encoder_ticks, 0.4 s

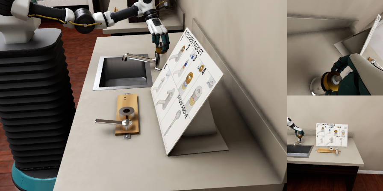R joints 64 -16 39 -44 -92 75, 671 -160 107, 0 0 -100, 40 -92 0, 46, tips 14 13 124, 24 75 125, 6 75 125, -10 43 56, -22 42 51. Torso joints 336. Base. Camera 525 -1461 608, 3 86 -50, 100 -7 -4
2772,1865,2492,1547,997,2903,46,14,13,124,24,75,125,6,75,125,-10,43,56,-22,42,51,336,0,0,2048

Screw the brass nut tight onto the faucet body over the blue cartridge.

2644,1898,2794,1743,1100,2356,53,14,11,124,24,81,125,6,81,125,-10,43,59,-22,40,54,336,0,0,2048
